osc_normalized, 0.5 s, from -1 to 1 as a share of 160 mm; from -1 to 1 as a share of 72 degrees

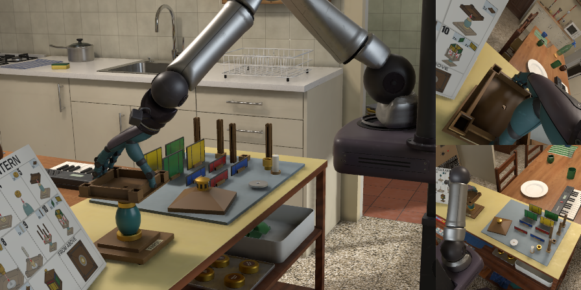R 543 380 1017, 0 0 -100, 100 10 0, 96, tips 16 -21 118, 21 115 118, 4 114 121, -12 115 117, -28 107 100. Base. Camera -281 1506 1460, 45 -86 -26, -89 -46 -3

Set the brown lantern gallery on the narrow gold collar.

[-0.002, -0.006, -0.098, 0.024, -0.007, 0.009, -1.00, 0.000, 0.000, 0.000, 0.000, 0.000, 0.000, 0.000, 0.000, 0.000, 0.000, 0.000, 0.000, 0.000, 0.000, 0.000, 0.000, 0.000, 0.000]
